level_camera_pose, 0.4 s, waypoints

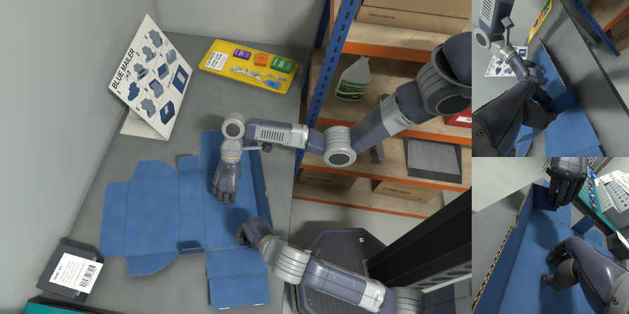R -1 942 445, 1 100 5, -19 5 -98, 26, tips 15 26 124, 21 68 125, 4 68 125, -12 68 122, -28 70 109. L 50 901 275, -35 94 -3, 14 2 -99, 0, tips 16 -38 123, 21 -51 125, 4 -52 125, -12 -45 120, -27 -50 110. Base. Camera 1760, 1 85 52, 100 -1 0
R500735361501600505481505402026t500500500i500500500m500500500r500500500l500500500 L513725319465594497514502401000t500500500i500500500m500500500r500500500l500500500 B500500500

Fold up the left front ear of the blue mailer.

R500738362502600507481507402034t499500500i500514501m500501500r500501500l500501500 L509728318463593496515501401000t499488495i499507497m501506497r501500500l500499500
